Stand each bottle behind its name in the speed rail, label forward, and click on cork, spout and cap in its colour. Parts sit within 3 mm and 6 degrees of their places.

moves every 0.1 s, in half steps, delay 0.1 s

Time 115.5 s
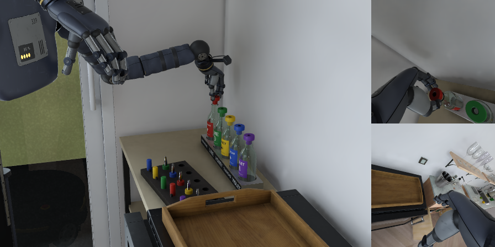C522 R458563479500600500593500464096t515488623i521606624m504606625r487607622l472604602e360499461 L528652714500600500449500414026t515475624i523435625m506434625r490458556l478458551e437616674

L500522500
L498524501
L500522500498500501500
L498520501
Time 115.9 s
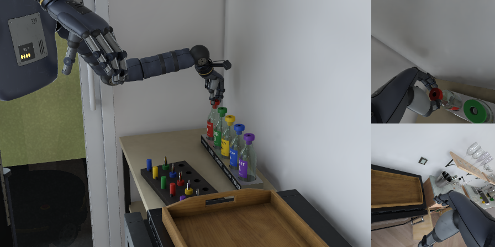C522 R457563479500600500593500464096t515488623i521606624m504606625r487607622l472604602e360499461 L528656714500600500449500414026t516475624i523435625m505434625r490457556l478458551e437617673

L497526499
L498532501
L498538501497500505500
L498544501t504463485i498519493
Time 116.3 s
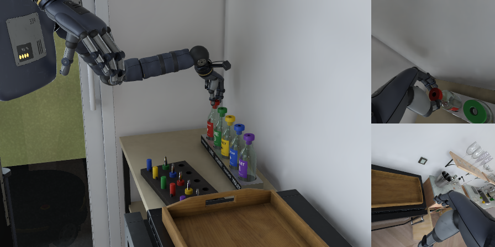C522 R457563478500600500593500464096t515488623i521606624m504606625r487607622l472604602e360499461 L528657714501600500449501414025t515475624i523435625m505434624r490457556l478458551e437617673

L498546501496500506500
L496546499
hold
hold
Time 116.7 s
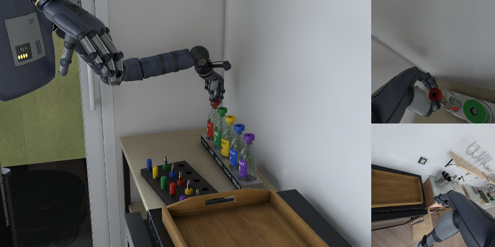C522 R456563478500600500593500464096t515488623i521606624m504606625r487607622l472604602e360499461 L528657714501600500449500414025t515475624i523436625m505435624r490457556l478458551e438617673

L497534499497500505500
L497520499499500503500
L499510498
L499502498500500500500
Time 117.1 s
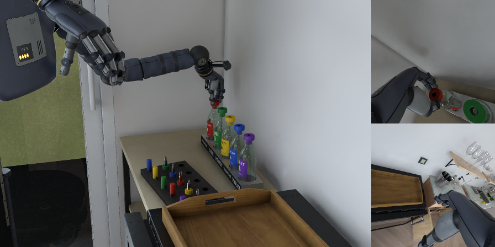C522 R457563479500600500593500464096t515488623i521606624m504606625r487607622l472604602e360499461 L528657714500600500449500414025t515475624i524436625m505434624r490457556l478458551e438617673

L499500498500494500500
L497500499500490500500
L499500498500488500500
L500500500500490500500
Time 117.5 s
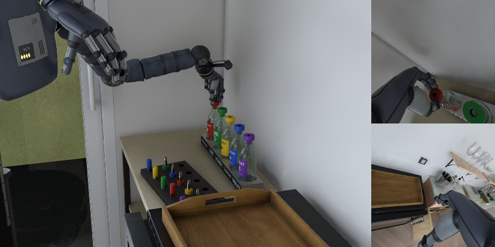C522 R457563479500600500593500464096t515488623i521606624m504606625r487607622l472604602e360499461 L528657714500600500453500411025t515475624i524435625m506434625r490457556l478458551e438618672

L500502500500494500500
L500504500t503471490i498515495m500514494
Lt501490498i499505499m500505499
L498502501t500501500i500499500m500499500
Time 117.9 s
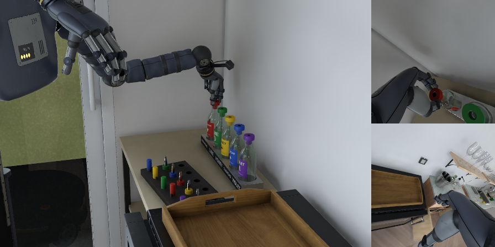C522 R457563479500600500593500464096t515488623i521606624m504606625r487607622l472604602e359499461 L528657714500600500457500410026t515475624i524435625m506434625r490457556l478458551e439618672

Lt500502500i500498500m500498500
L500500500t500499500i500500499m500500499
L500484500t500500499i500499500m500499500
L499468498t500504499i500494500m500494500r500501501l500501501e499490511
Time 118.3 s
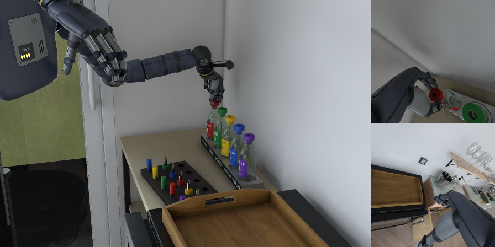C522 R458563479500600500593500464096t515488623i521606624m504606625r487607622l472604602e360499461 L528656714500600500457500410030t515478624i524433625m506432625r490457556l478458551e439618672

L491462490500502500500i500493500m500493500r500503503
L479468473500504500500t500502500i500495500m500496500r500502506l501502505
L463490451500506500500t500499501l501501504
L451512434500508500500l501502504
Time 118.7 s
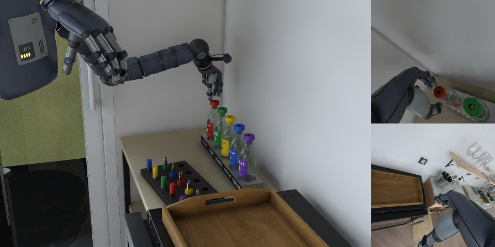C522 R458563479500600500593500465096t515488623i521606624m504606625r487607622l472604602e360498461 L525650710501600500455500411040t515481624i524427625m506426625r490460560l478460554e436617673

L444530426500510500500r500500502l500500504
L442536424500510500500t500499500r500500502l500500504
L442540426498510501500r500500502
L442544426498508501500r500500502e433522475
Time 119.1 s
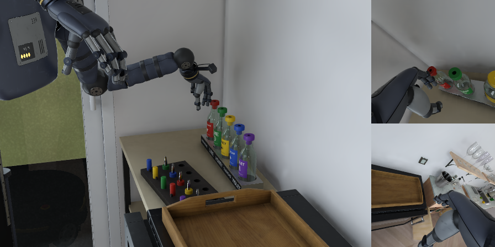C522 R458563479500600500593500464096t515488623i521606624m504606625r487607622l472604602e360498461 L513656694501600500449500414038t515480624i524427625m506427625r490460563l478461559e423625668

L444546426500508500500r500500502
L444546426501510502500
L444546426499510503500
L444546426498510501500
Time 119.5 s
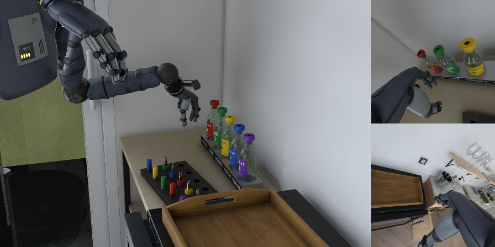C522 R457563479500600500593500464096t515488623i521606624m504606625r487607622l472604602e360498461 L501665679500600500443500418038t515479624i524427625m506427625r490460566l478461560e408629662

L445546427500510500500
L446548429500510500500e438502470
L448548431500508500500e445496478
L452546438500508500500e454488502
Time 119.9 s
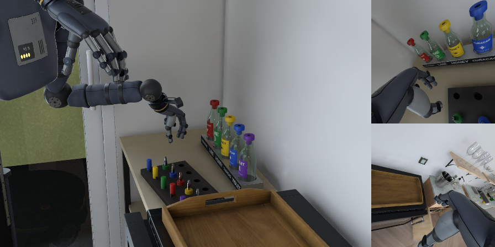C522 R457563479500600500593500464096t515488623i521606624m504606625r487607622l472604602e360498461 L489675663500600500438500422038t515479624i524427625m506427625r490460566l478461560e394631655

L464540455498506501500e469488508
L479532473498504501500e482494502
L491518486
hold
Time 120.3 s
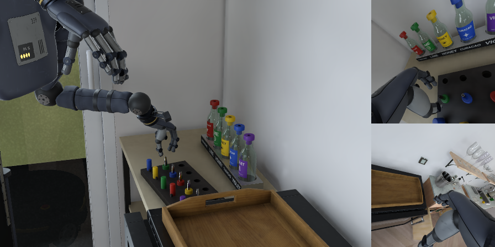C522 R457563479500600500593500464096t515488623i521606624m504606625r487607622l472604602e360498461 L482683655500600500435500424038t515479624i524427625m506427625r490460566l478461560e387629654

L500500500
hold
L501502502
L501512502
L499524503502500499500
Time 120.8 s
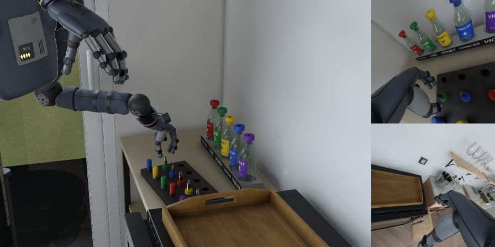C522 R457563479500600500593500464096t515488623i521606624m504606625r487607622l472604602e360498461 L482683654500600499435500424038t515479624i524427625m506427625r490460566l478461560e387629654

L498540501e506500506
L500548500t500496500i500503500m501503500e509500510
L501544502t500495500i500504500m501504500
L501534502i500504500
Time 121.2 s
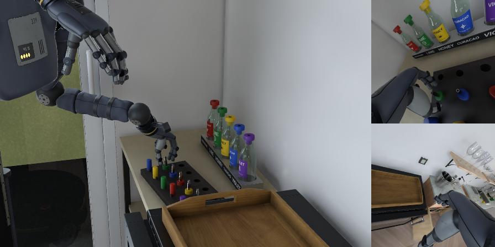C522 R457563479500600500593500464096t515488623i521606624m504606625r487607622l472604602e360499461 L482692655500600500435500424034t515478624i524428625m506428625r490460566l478461560e388629655

L500518500t500496500i500504500m500504500
Lt500496500i500504500m500504500
Li500504500m500504500
Lt500496500i500504500m500504500
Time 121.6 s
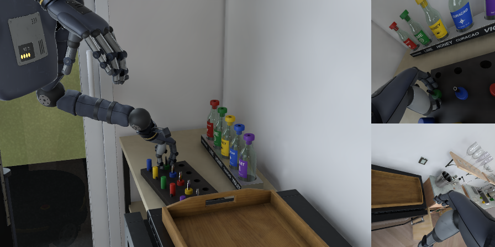C522 R457563479500600500593500464096t515488623i521606624m504606625r487607622l472604602e360498461 L482695655500600500435500424024t515472624i524433625m507433625r490460566l478461560e388630654

Lt500496500i500504500m500504500
L500500500t500501500i500504500m500504500
Li500504500m500504500
Li499500500m500502500
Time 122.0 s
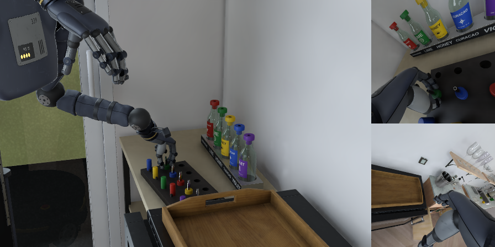C522 R457563479500600500593500464096t515488623i521606624m504606625r487607622l472604602e360498461 L482695655500600500435500424020t515472625i524437625m507437625r490460566l478461560e388630654

Lt501486497i499504499m499503499r500500499l501500499
Lt502474492i498508497m499507497r500500497l501500497
Lt503467487i498514495m499512494
Li498515494r500500497
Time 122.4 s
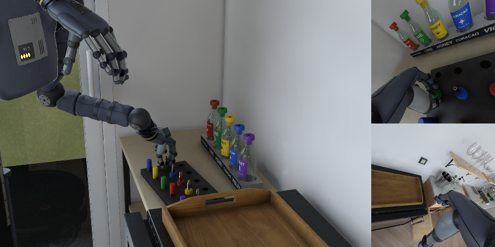C522 R457563479500600500593500464096t515488623i521606624m504606625r487607622l472604602e360498461 L482695655500600500435500424016t515469624i523438625m506438625r490460564l479461558e388630654

L500498500i498517494m500514493r500500497l501500498
L500484500l501500498
L503466503i497516494r500500497l500500498
L514444512500498500500r500499497l500500498
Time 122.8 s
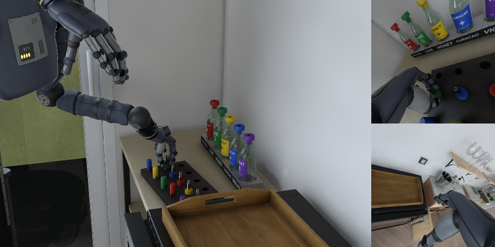C522 R458563479500600500593500464096t515488623i521606624m504606625r487607622l472604602e360498461 L482693655500600500435500424015t515468624i525439625m507438625r490460561l479461555e388630654

L528430522500494500500
L544424532501494502500r500499498l500499498e544500526
L558426542501494502500e560500531
L567430550500494500500e569500530
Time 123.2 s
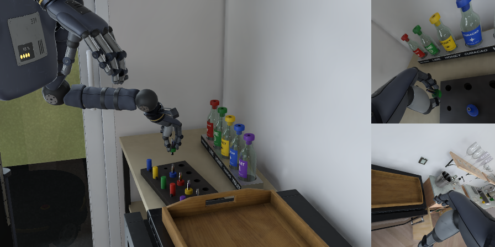C522 R457563479500600500593500464096t515488623i521606624m504606625r487607622l472604602e360498461 L489678660500600501437500422015t515468624i524439625m507438625r490459558l479460553e392629657

L569434551500492500500t504471488r500499499l500499498e574498526
L570434553500492500500
L570436553500494500500
L570438553500494500500r499499499
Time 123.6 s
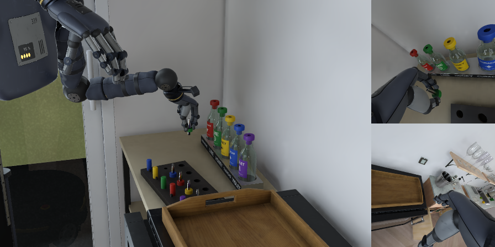C522 R458563479500600500593500464096t515488623i521606624m504606625r487607622l472604602e360498461 L504664671500600500442500419015t515468624i524439625m507438625r490458557l478459551e408629663

L572440554500494500500
L573440556500492500500
L572442554502492499500
L572448552502494499500
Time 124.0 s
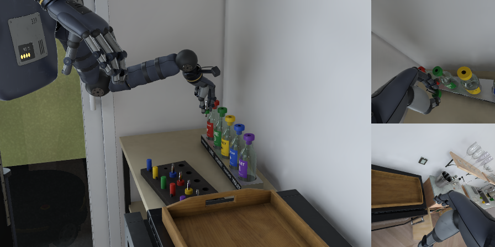C522 R458563479500600500593500464096t515488623i521606624m504606625r487607622l472604602e360499461 L519651683500600500446500416015t515468624i524439625m507438625r490458556l478459551e425625667

L566456548500496500500e569462518
L550476538499496498500
L531494526
L514502512
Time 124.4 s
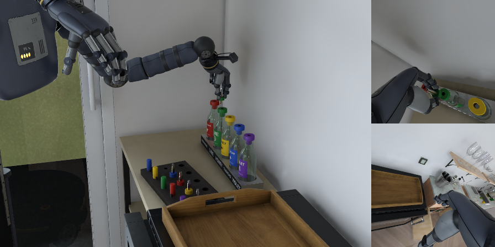C522 R458563479500600500593500464096t515488623i521606624m504606625r487607622l472604602e360498461 L532644692500600500449500414015t515468624i524439625m507438625r490458556l478459551e440618670

hold
Lt505471488r500499500l500499500
L499500498
hold
